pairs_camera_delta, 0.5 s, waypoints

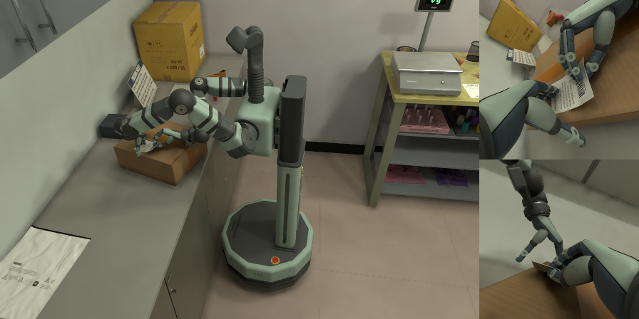R -359 -65 1567, -77 63 10, -64 -76 -10, 0, tips 12 32 104, 18 43 104, 3 46 106, -10 47 102. L -424 -45 1566, 4 80 59, 2 59 -81, 81, tips 13 11 103, 18 -89 104, 3 -89 105, -11 -90 103. Base. Camera 1895, -4 -76 -64

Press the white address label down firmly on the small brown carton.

R: position x=-1 y=+0 z=+0 rotation rx=+0.0 ry=+0.1 rz=+0.0 grip=+10 thumb thumb_x=+1 thumb_y=-5 thumb_z=+0 index index_x=+0 index_y=+4 index_z=+0 middle middle_x=+0 middle_y=+4 middle_z=+0 ring ring_x=+0 ring_y=+5 ring_z=+0 | L: position x=+0 y=+5 z=+4 rotation rx=-1.1 ry=+0.6 rz=-0.2 thumb thumb_x=+0 thumb_y=-1 thumb_z=+0 index index_x=+0 index_y=+0 index_z=+0 middle middle_x=+1 middle_y=-3 middle_z=+1 ring ring_x=+0 ring_y=+0 ring_z=+0 | base forward=+0 left=+0 turn_left=+0.0
